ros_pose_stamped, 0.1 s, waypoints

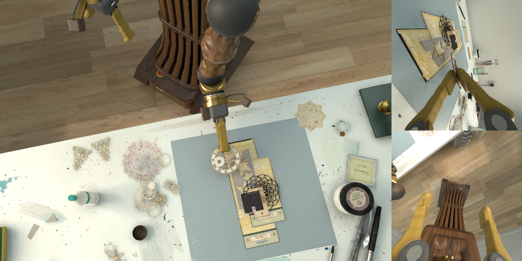R 429 42 275, 0 0 -100, 0 -100 0, 100. L 488 417 62, 67 66 -34, 24 24 94, 0. Camera 659 434 908, -19 -13 -97, -55 84 0
right_pose: {position: {x: 0.4286, y: 0.0416, z: 0.2747}, orientation: {x: 1.000, y: 0.000, z: 0.000, w: 0.000}}
right_gripper: {position: 0.1000}
left_pose: {position: {x: 0.4881, y: 0.4169, z: 0.0624}, orientation: {x: 0.315, y: 0.754, z: 0.531, w: 0.223}}
left_gripper: {position: 0.0002}

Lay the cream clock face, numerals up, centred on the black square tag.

right_pose: {position: {x: 0.4289, y: 0.0414, z: 0.2746}, orientation: {x: 1.000, y: 0.000, z: 0.000, w: 0.001}}
left_pose: {position: {x: 0.5180, y: 0.4838, z: 0.0604}, orientation: {x: 0.314, y: 0.754, z: 0.532, w: 0.224}}
left_gripper: {position: 0.0000}
